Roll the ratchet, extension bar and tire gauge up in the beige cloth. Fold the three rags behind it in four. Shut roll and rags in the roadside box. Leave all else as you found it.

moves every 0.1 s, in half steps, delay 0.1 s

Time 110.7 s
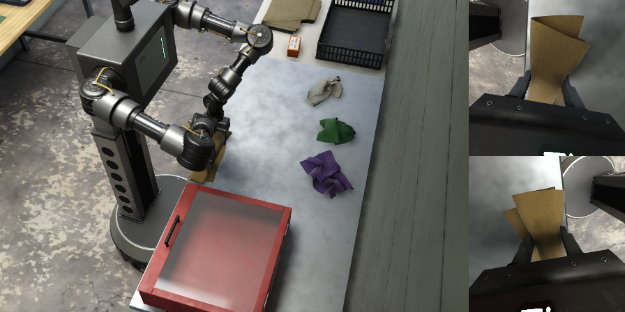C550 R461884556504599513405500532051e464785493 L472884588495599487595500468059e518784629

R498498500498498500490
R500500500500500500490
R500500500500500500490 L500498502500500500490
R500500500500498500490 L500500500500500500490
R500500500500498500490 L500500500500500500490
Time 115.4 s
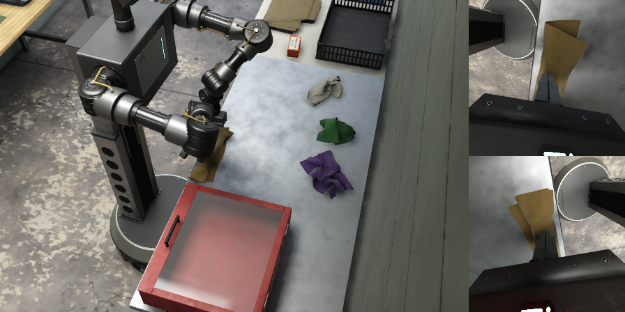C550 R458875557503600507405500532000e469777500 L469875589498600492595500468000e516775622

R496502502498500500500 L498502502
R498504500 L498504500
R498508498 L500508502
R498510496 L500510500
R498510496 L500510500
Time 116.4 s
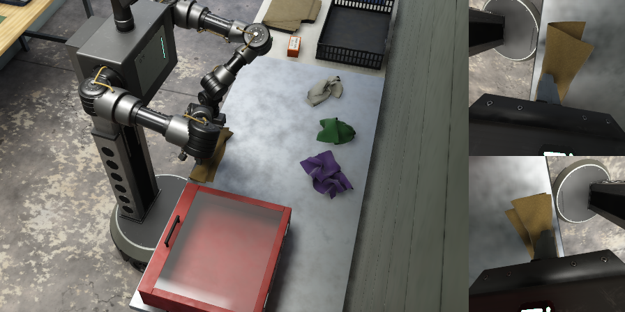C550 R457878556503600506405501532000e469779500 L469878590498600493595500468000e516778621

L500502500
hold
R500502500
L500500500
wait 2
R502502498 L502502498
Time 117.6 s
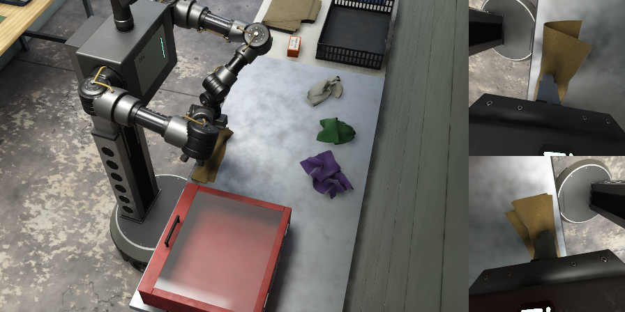C550 R459879555503600506405501532000e468779499 L471879589498600493595500468000e516779623

R517504493 L516504495
R516504495 L518504496
R516504495 L518504496
R516504495 L518504496
R517504493 L516502495
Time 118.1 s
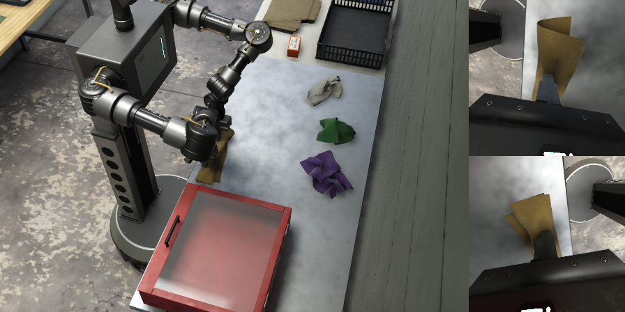C550 R463879554503600506405501532000e468779497 L475879588497600493595500468000e517778625

R517504493 L516504495
R512502495 L512504495
R508502497 L508504497
L506504499
hold
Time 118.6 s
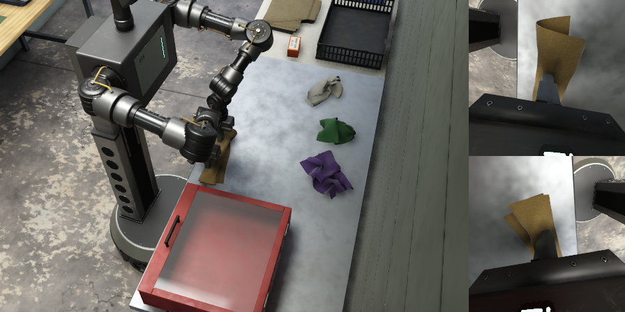C550 R466879553503600506405501532000e467778496 L477879587497600493595500468000e518778626

hold
hold
R502490500 L502490500
R502476500 L502476500e499472494
R500458500500498500500 L502460500500502498500
R498450500500496500510 L500452502500504498510
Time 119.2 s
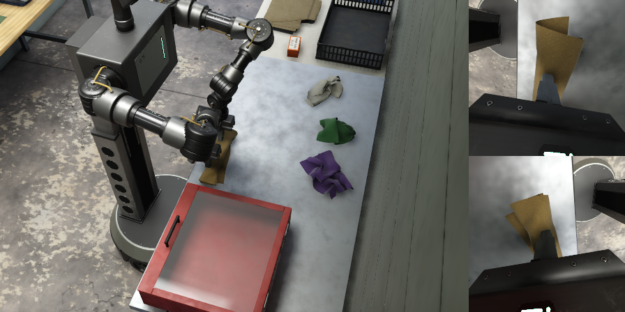C550 R466877553503600506405501532000e467776496 L478877587498600493595500468000e518775626

R500462500496486500506 L500462502502516496506
R504482498494474497508 L504480502505528494508
R508490497492466497500e510478521 L510490501505534492500
R513490493492464495505 L514490501503534492507
R515488491492464495500 L516490501503536492500
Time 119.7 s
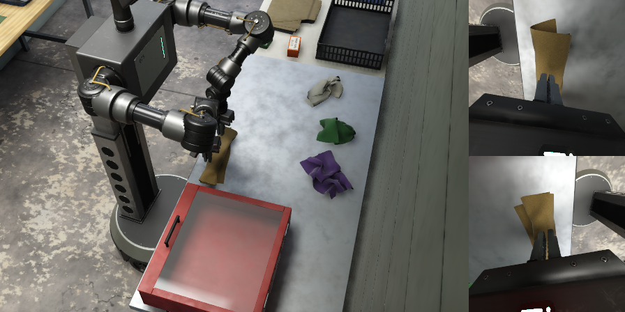C550 R467869552503600503401503516006e468768498 L479869587501600495588497452006e517767624

R517488491492464495500 L518488502505536492503
R521490490492464495500 L522488500505536492500
R525490488492464497505 L526488500505536492500
R527488486492466497500 L528488500503536492500
R529486487492466495500 L530488501503536490505e498474500
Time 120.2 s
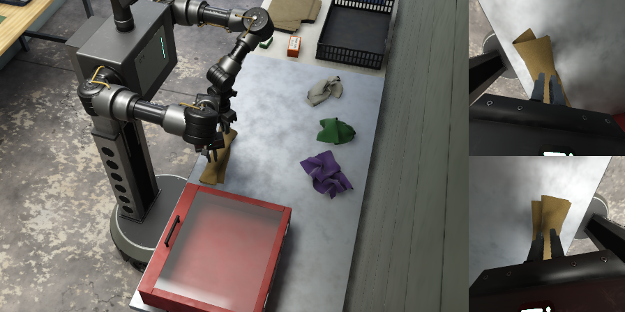C550 R472866550507600498402506482014e469764500 L484866588507600498567494426011e517762623

R531486487492466495500 L532488501503534490500
R533488485492466495505 L532486501505534492503
R536488483492464495500e498478502 L536486501505534492500
R538488483492464495503 L538488499505536492500
R542486484490464495500 L540486500503536492500
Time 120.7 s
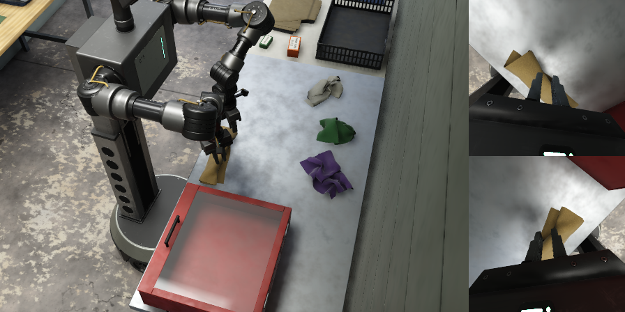C550 R480863546512599494413507452019e469759500 L493863588513599498540492409019e517756624

R542486484492466495500 L542486500503536492505
R544484482492466495500 L544486500503536490500
R542484482492466495505 L544486500505536490503
R544486480492464495500 L544484500505534492500e502478518
R544486480492466495500 L542486500503534492500e501478516
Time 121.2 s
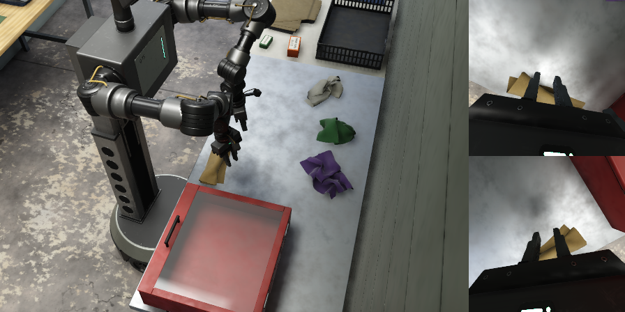C550 R491859541518598492433506426027e468754499 L504859587520598495507494400027e518752628

R542486482492468495500 L540486500503532492500e502484518
R537486485494470495503 L538486499503530492503e504488520
R529490489494478497500 L530490501503524494500e503488516
R521492492496484498500 L522492500500516496500e501490512
R512496495 L510496499500508498500e501496508
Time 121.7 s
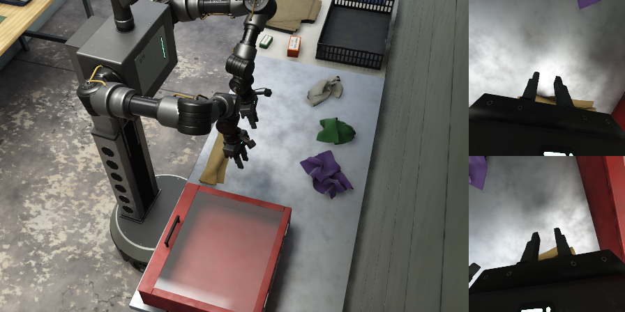C550 R502856536523597491456502410030e466751498 L514856587524597492479497402030e518748633

Le502502504
hold
L500500500
B501500500
B509500500
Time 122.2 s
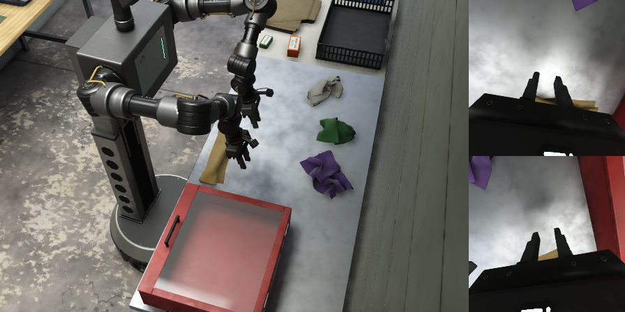C550 R503855536524597491459502409030e466751498 L516855587525597491475498403030e518748634

B523500500
B537500500
B546500500
B550500500
B548500500
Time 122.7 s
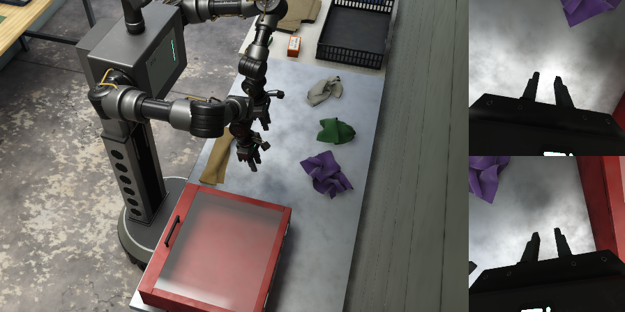C550 R516855531525597491459502409030e480751492 L529855582525596491475498403030e532748629

B540500500
B527500500
B512500500
hold
hold
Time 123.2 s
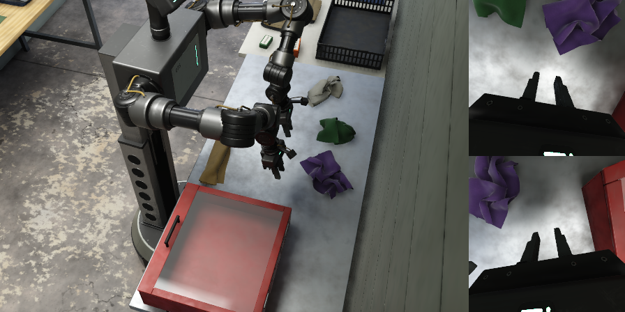C550 R535856524524597492459502409030e497751486 L547856575524597492475498403030e549748623

hold
hold
hold
R518504496500492498500 L507506493500498498500
R531506495500484496500 L509508489500494496500
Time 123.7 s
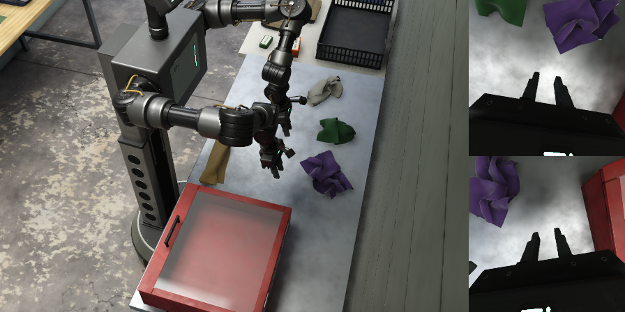C550 R534855524524597491459502409030e496751486 L546855575525597491475498403030e549748623

R547510490500478496500 L514512481500492496500
R559514487501472494500 L520518476500490496500
R565516488501468494500e497534484 L524522476501488494500
R565516488499468494500e499534488 L522520476501488494500
R561514489499468492500e501526494 L520518478501488494500
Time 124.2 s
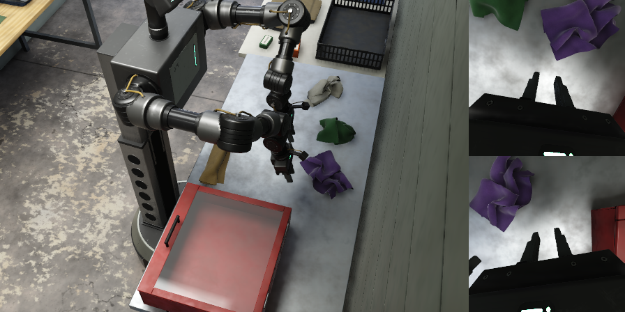C550 R546858522529596497480503402030e496756483 L550859571529596494483499401030e548752617

R557512491501468492500 L518516479501488494500e496528478
R555512493501468492500 L518516481501488494500e499538484
R555514493499468492500e502528500 L518516479501488494500e498538482
R551514494499468494500 L520518482501488492500e492524477
R545514494501470494500 L518516483499490492500
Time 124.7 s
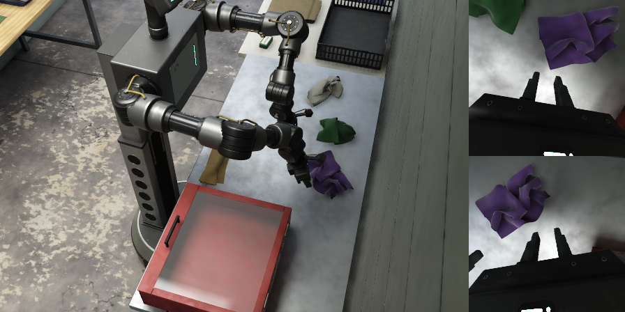C550 R562862519535594506509503400030e497762483 L555864565534594498494500400030e546760611

R541512496501470492500 L513514485499490494500
R534512497501468492500 L511514489501488494500
R530512501501468494500e503526506 L511514491501488494500
R530512501501468494500e506532505 L511514493501488494497
R532520503501470494500e509536515 L511520493501490494497
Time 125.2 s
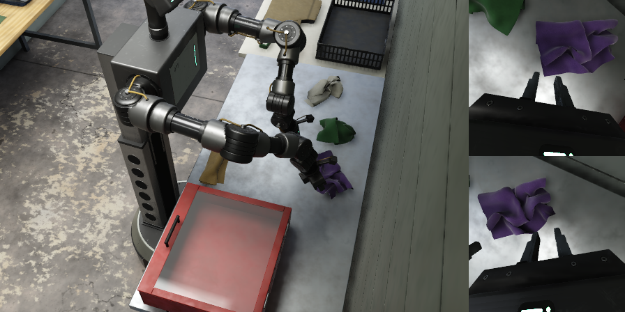C550 R572866518536592516538502407030e498769485 L559868561539592502505500400030e544765604

R534526505500472496500e512544527 L513526493500492496500
R537538511500474498500e516556548 L515534493e497538494
R539546515500476498500 L513540493
R531540517500480498500 L510534497e501542506
R517526514498486498500 L504522498
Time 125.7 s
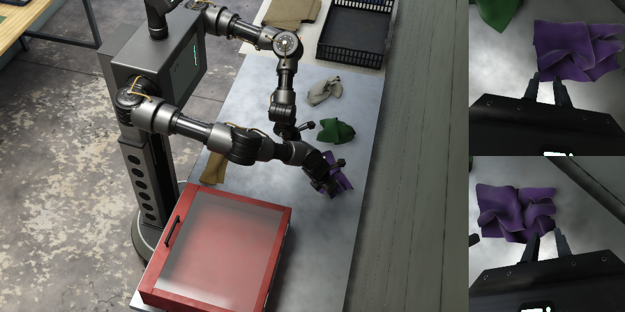C550 R581874520533591526560501420030e502781495 L563876559542591505511500401027e542773601

R505512508498492500500
hold
hold
R500500498 L500500500
hold
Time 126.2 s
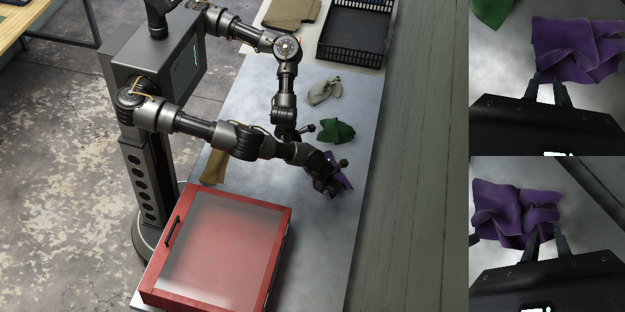C550 R584877522531591528566500425030e503786502 L563879559542591504510500401027e542777602

hold
R498506502 L500504500
R498514504 L498510498
R497522506 L498516498
R497524506 L498520498e496524498
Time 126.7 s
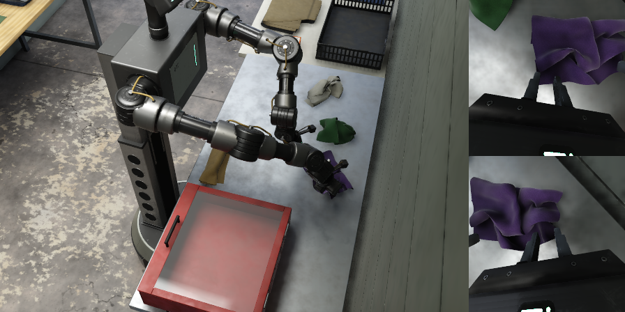C550 R584879522531591527566500424030e503787502 L563880559542591504510500401027e542778602

R497522506 L500518500e500524504
R500518502 L500514500e501524508
R500512500 L500510500
R500508500500500498497 L498508500
R500506500 L500506500
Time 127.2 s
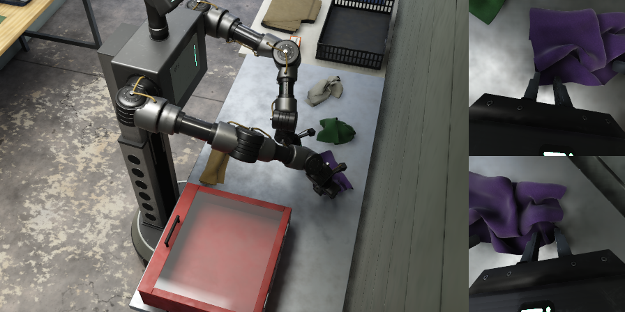C550 R583884523531591528566500425030e503792505 L563884559542591504510500401027e542783602

L500506500
L500506500
R500506500
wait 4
R500506500500500502496 L500506502500500500495
R500506500500500502490 L500506504500500500490
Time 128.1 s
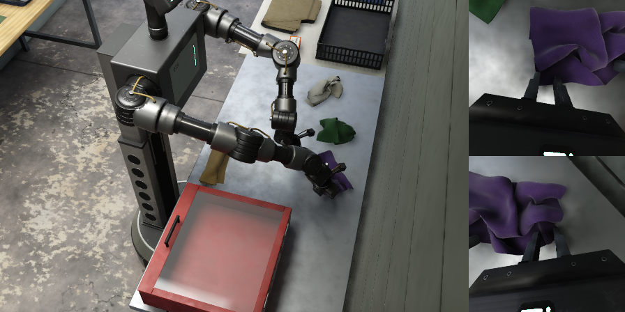C550 R583884523532591528566500425027e503792505 L563884559542591504510500401027e542783602

hold
R498506500500500500494 L500506504500500502494
L499506506
R500506500500500502497 L499506506500500502497
hold
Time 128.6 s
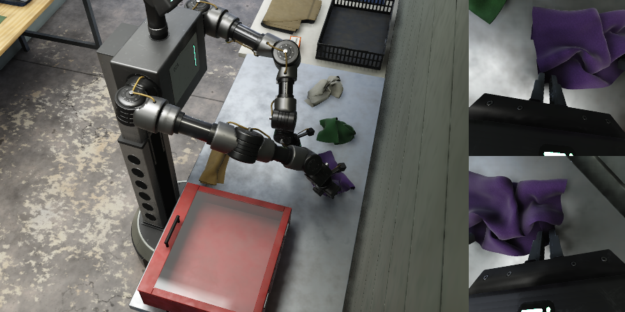C550 R583884523532591528566500425006e503792505 L563884560542591504510500401007e542783603

R500506500500500502495 L502506504502500500495
L501506506
L501506506
hold
hold
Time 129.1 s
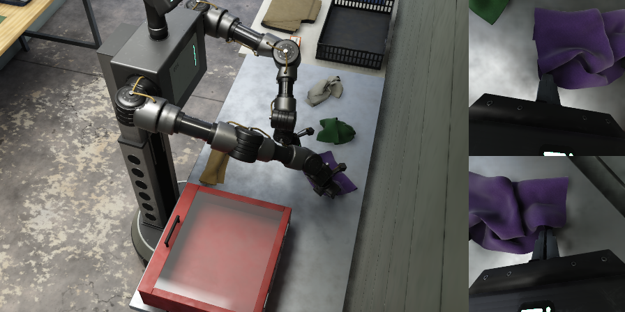C550 R583884523532591528566500425002e503793506 L562884560542590504510500401000e542783603

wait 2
L502502502
L502496502500500502509
L502492502
L502490498500500500522
L501492494
R498506500 L501494490500500500511
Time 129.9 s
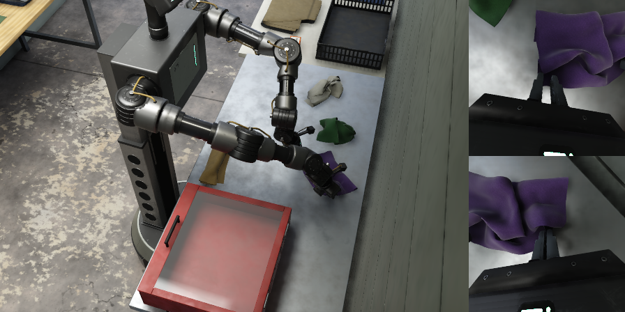C550 R584884523531591528566500425002e503792506 L563883561542591504510500401022e543782604

L501494490
L501496490500500500505
L503496490
L503498492
hold
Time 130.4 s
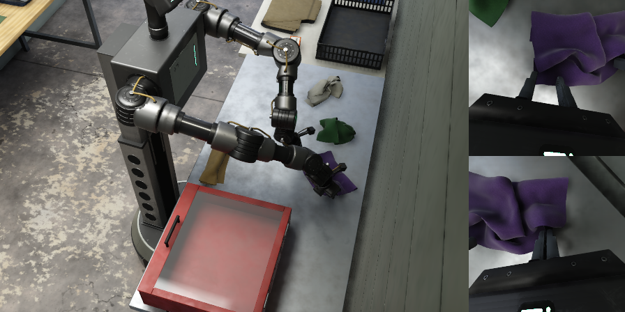C550 R584884523532591528566500425002e503792506 L563881558542591504510500401038e542781602

hold
hold
L500506500500498500500
L502510500500494500500
L502514500500492500500
L502514500500492500500
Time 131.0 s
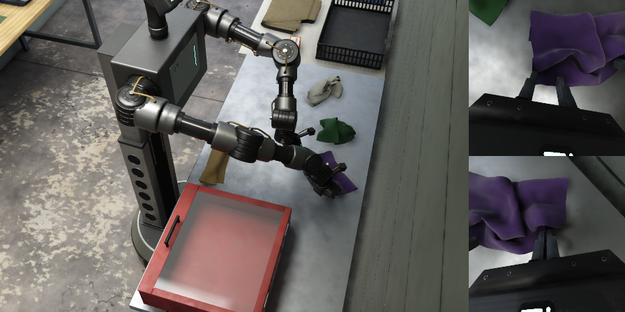C550 R584884523532591528566500425002e503792506 L563882558542591505512500401038e541782602

L500512500
L500508500
L502506500
hold
L500506500
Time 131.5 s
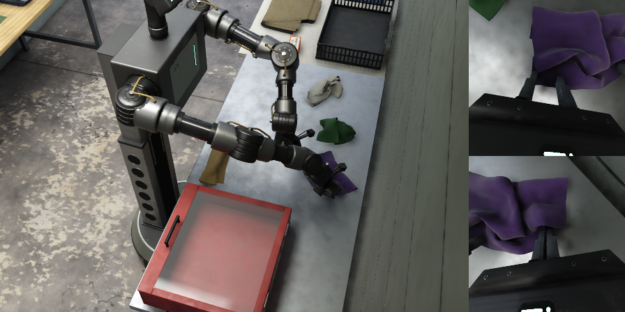C550 R583884523532591528566500425002e503792506 L563884558542591507516500401038e540784601

hold
hold
L500506500500500502496
hold
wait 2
L502506500500500500496
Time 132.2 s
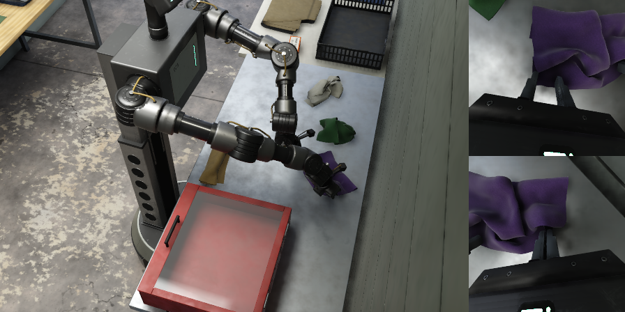C550 R583884523532591528566500425002e503792506 L563884558542591506516500401034e540784601

hold
hold
hold
L500506500500500500496
hold
hold
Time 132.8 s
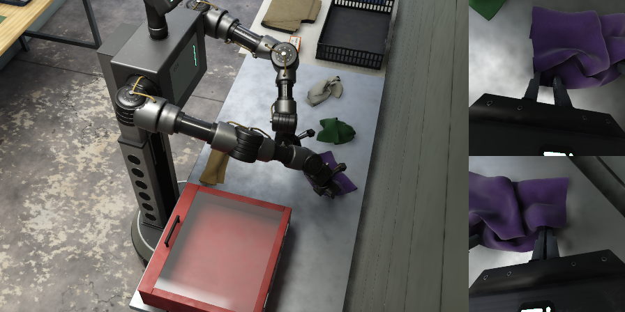C550 R583884523532591528566500425002e503792506 L563884558542590506516500401026e540784601

hold
hold
hold
hold
hold
hold
hold
hold
hold
hold
hold
hold
hold
hold
hold
hold
hold
hold
hold
hold
hold
hold
hold
hold
hold
hold
hold
hold
hold
hold
hold
hold
hold
hold
hold
hold
hold
hold
hold
hold
hold
hold
hold
hold
hold
hold
hold
L500506502500500502496
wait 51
L502506500502500500494
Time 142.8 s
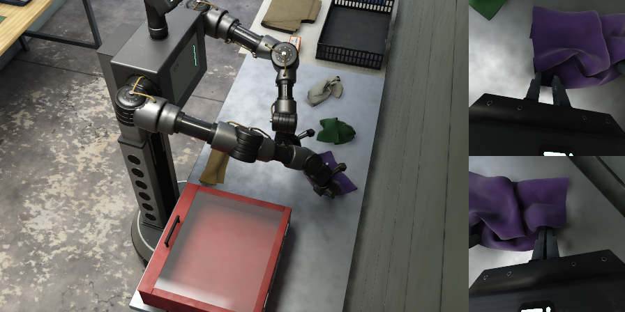C550 R583884523532591528566500425002e503792506 L563884558542591506516500401022e541784601

hold
L500506498
hold
L500506500500500502495
L500506500
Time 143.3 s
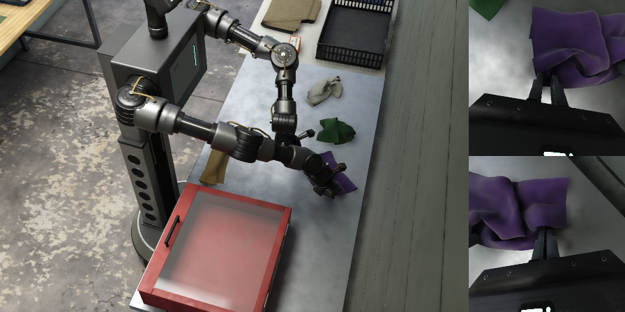C550 R583884523532591528566500425002e503792506 L563884558542590507516500401012e540785600

hold
L500506500
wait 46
L500506498500502500496
hold
hold
hold
hold
